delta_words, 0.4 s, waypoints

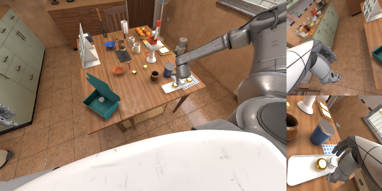R 290 614 539, 15 99 3, 28 -7 96, 66, tips 12 10 134, 26 92 135, 6 92 136, -11 44 72. L -503 358 115, 1 100 0, 82 0 -58, 43, tips 14 -21 134, 25 -80 135, 7 -80 135, -11 -81 132. Base. Head -15 58. Camera 745, 0 85 53, 100 0 0

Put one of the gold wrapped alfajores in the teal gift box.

R right 20 down 110 away 31 open 6t500497500i500503500m500503499r500500500 L right 0 open 1t500500500i500500500m500499500r500500500 B500500500
